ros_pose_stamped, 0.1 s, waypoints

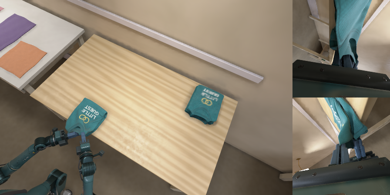R 489 -18 882, 61 74 -27, -39 -1 -92, 2. L 487 35 824, 74 -64 -18, 24 1 97, 2. Base. Camera 428 -434 1844, 42 19 -89, 47 -88 3
right_pose: {position: {x: 0.4894, y: -0.0183, z: 0.8823}, orientation: {x: -0.701, y: 0.377, z: -0.117, w: 0.594}}
right_gripper: {position: 0.0022}
left_pose: {position: {x: 0.4874, y: 0.0355, z: 0.8241}, orientation: {x: 0.670, y: 0.377, z: 0.217, w: 0.602}}
left_gripper: {position: 0.0024}
base: {forward: 0.0000, left: 0.0000, turn_left: 0.000}

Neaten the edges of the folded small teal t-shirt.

right_pose: {position: {x: 0.4904, y: -0.0178, z: 0.8823}, orientation: {x: -0.701, y: 0.376, z: -0.118, w: 0.594}}
right_gripper: {position: 0.0000}
left_pose: {position: {x: 0.4896, y: 0.0401, z: 0.8190}, orientation: {x: 0.670, y: 0.377, z: 0.218, w: 0.602}}
left_gripper: {position: 0.0000}
base: {forward: 0.0000, left: -0.0001, turn_left: 0.000}
